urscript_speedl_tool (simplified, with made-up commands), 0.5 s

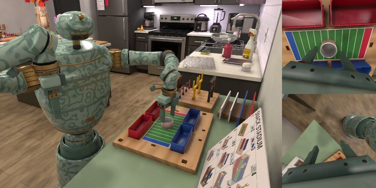R -272 294 535, 1 100 0, -53 1 85, 71. L 128 491 816, 0 100 0, 68 0 73, 73. Base. Camera 566, 0 41 91, 100 0 0

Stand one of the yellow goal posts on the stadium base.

right: speedl(in_tool([0.000, 0.000, 0.000, 0.00, 0.00, 0.00]), a=5)
right: rq_move(91)
left: speedl(in_tool([0.015, 0.111, -0.151, 0.00, 0.00, 0.00]), a=5)
left: rq_move(86)
set_base([0.000, 0.000, 0.000])
